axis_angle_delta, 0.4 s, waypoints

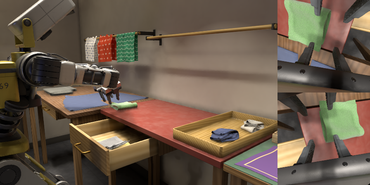R 555 164 833, 34 31 -89, 94 -7 34, 48. L 562 245 834, 33 -13 -94, -94 7 -34, 48. Base. Camera -186 -989 1130, 62 76 -18, 77 -64 -2

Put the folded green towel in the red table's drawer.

right position: 3.1 -0.2 -4.2; rotation: 0.27 0.93 0.25 1.8
left position: 3.4 -0.2 -4.4; rotation: 0.05 0.99 0.09 1.7
base: 0.0 0.0 0.0
